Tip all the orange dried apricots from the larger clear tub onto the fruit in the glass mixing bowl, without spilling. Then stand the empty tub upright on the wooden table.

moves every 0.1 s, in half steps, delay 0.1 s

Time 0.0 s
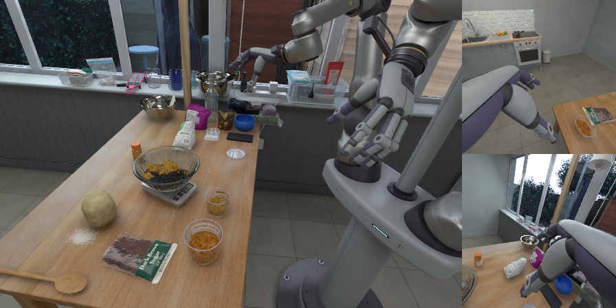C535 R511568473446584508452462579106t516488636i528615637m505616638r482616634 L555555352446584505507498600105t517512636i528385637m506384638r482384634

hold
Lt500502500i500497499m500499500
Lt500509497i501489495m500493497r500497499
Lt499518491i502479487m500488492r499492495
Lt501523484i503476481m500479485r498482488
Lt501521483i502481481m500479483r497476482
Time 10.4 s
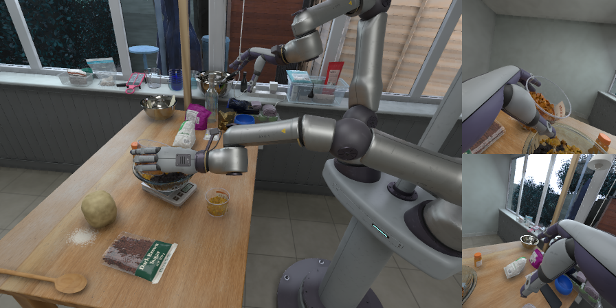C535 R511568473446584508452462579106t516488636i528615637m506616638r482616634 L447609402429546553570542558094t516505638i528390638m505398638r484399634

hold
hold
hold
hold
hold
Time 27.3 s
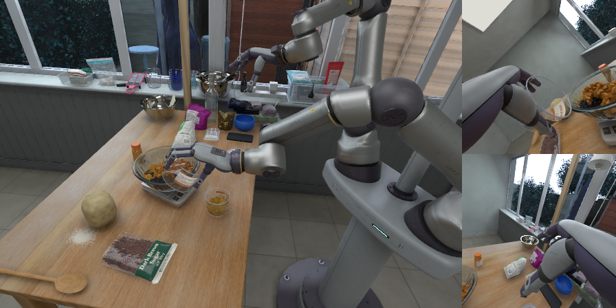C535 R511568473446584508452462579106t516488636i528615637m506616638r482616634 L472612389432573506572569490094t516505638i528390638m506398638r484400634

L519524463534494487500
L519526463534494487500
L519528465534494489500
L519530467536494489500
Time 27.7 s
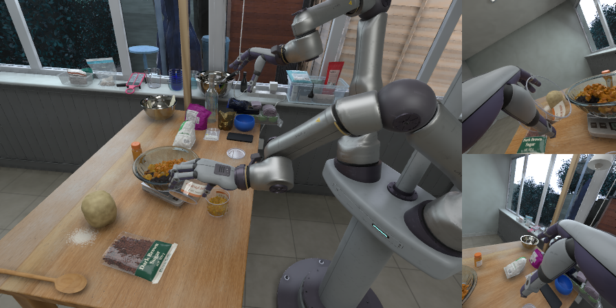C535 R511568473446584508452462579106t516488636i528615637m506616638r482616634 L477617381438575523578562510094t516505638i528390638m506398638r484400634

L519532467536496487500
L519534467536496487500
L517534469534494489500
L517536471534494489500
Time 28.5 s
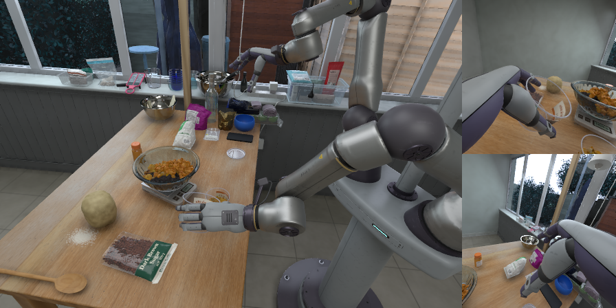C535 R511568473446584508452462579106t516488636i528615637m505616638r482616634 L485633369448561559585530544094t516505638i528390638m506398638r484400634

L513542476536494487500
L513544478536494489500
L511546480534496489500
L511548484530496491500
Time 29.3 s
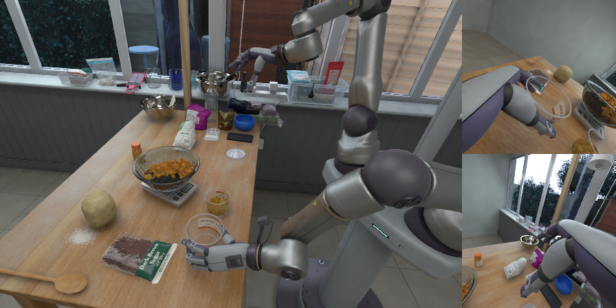C535 R511568473446584508452462579106t516488636i528615637m506616638r482616634 L489651363451541577584499554094t516505638i528390638m506398638r484400634

L500514500
L500506500
hold
hold
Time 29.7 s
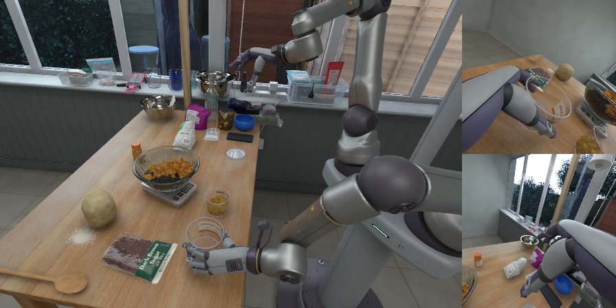C535 R511568473446584508452462579106t516488636i528615637m505616638r482616634 L489652362450541577584500555095t516506638i528390638m506398638r484400634

Lt500492502i500505501m500504500
Lt501500500i500499500m500499500
Lt500501500r500499500
Li500499500m500499500r500498500
Lt499500500i500501500m500498500r500497500
Lt501500500i500500501m500497500r500496500
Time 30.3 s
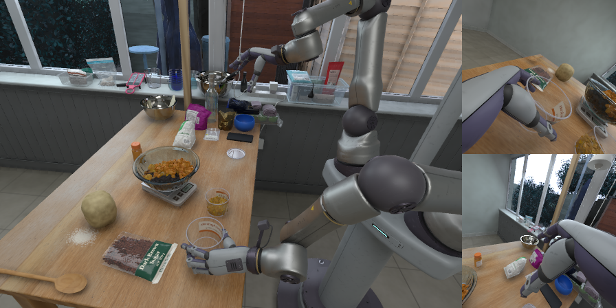C535 R511568473446584508452462579106t516488636i528615637m505616638r482616634 L489652362450541577584500555102t516509637i528386637m505396638r484398634

Lt500509496i501493496m500487500r499490500
Lt501516491i501488492m500480495r498480496
Lt498519489i502486490r498482495
Lt500507495i501495495r499487495
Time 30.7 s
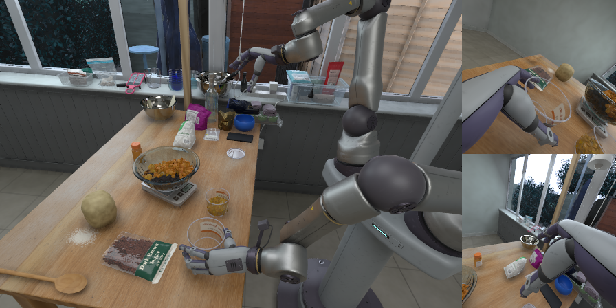C535 R511568473446584508452462579106t516488636i528615637m506616638r482616634 L489652362450541577584500555105t516523630i530375631m506378634r482380631

Lt504499500i500501500
Lt502495503
Lt500497502i500502502
Lt501499501i500501501
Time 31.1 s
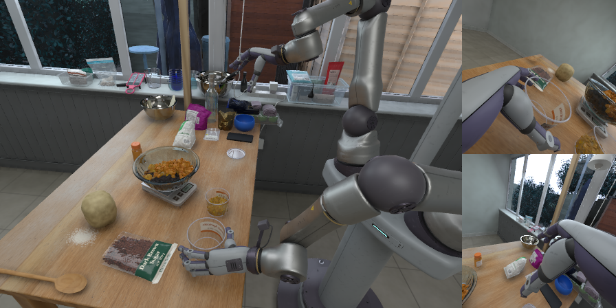C535 R511568473446584508452462579106t516488636i528615637m505616638r482616634 L489652362450541577584500555105t518522630i529376631m506375633r481375628

hold
Lt499500500
L502496498
L504488492
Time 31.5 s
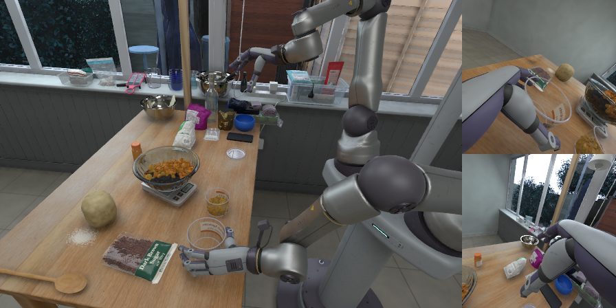C535 R511568473446584508452462579106t516488636i528615637m505616638r482616634 L489652362450541577584500555105t518522630i529376632m505375633r481375628

L511476484
L517460475
L521446467
L523438463
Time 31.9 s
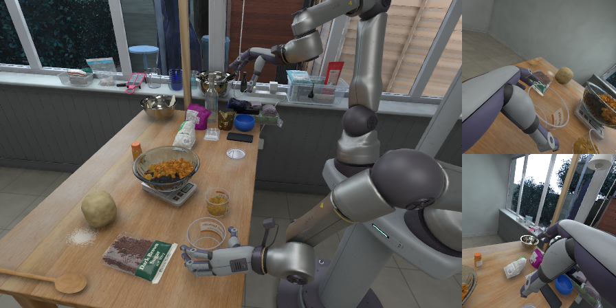C535 R511568473446584508452462579106t516488636i528615637m506616638r482616634 L492644357450541576584500555105t517521630i529376632m506375633r481375628

L523436463
L523436463
L523440465
L519450471
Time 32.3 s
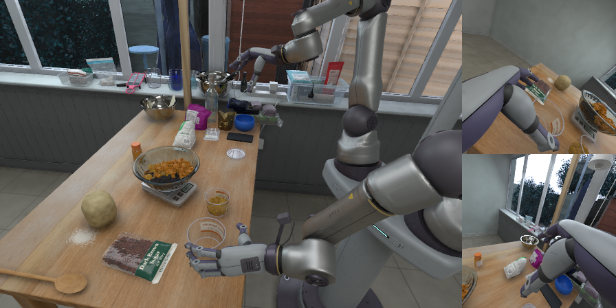C535 R511568473446584508452462579106t516488636i528615637m505616638r482616634 L497632350450541576584500555105t517522630i529376632m505375633r481375628

L513460478
L509476486
L506486492
hold
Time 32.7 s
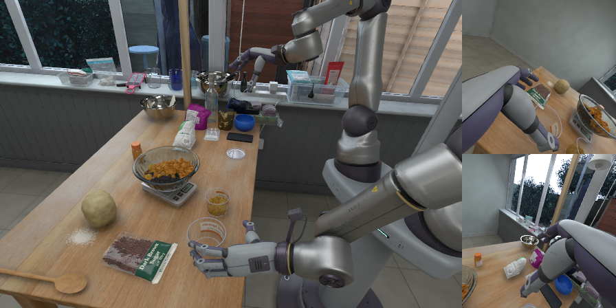C535 R511568473446584508452462579106t516488636i528615637m505616638r482616634 L500624346450541577584499555105t517522630i529376632m505375633r481375628

hold
hold
hold
hold
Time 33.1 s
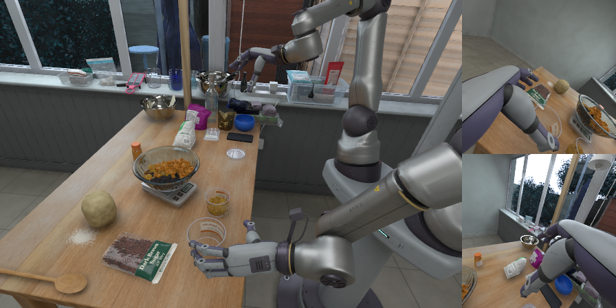C535 R511568473446584508452462579106t516488636i528615637m505616638r482616634 L500624346450541577584500554105t517522630i529376632m505375633r481375628

hold
hold
hold
hold
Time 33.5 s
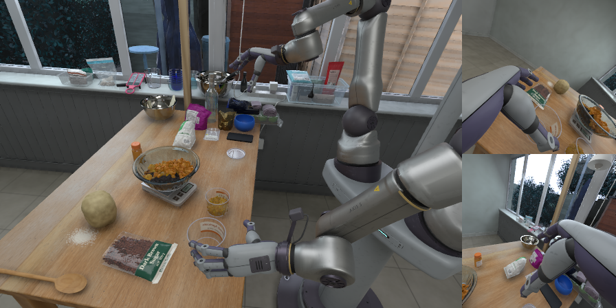C535 R511568473446584508452462579106t516488636i528615637m505616638r482616634 L500624346450541577584500554105t517522630i529376632m506375633r481375628

done
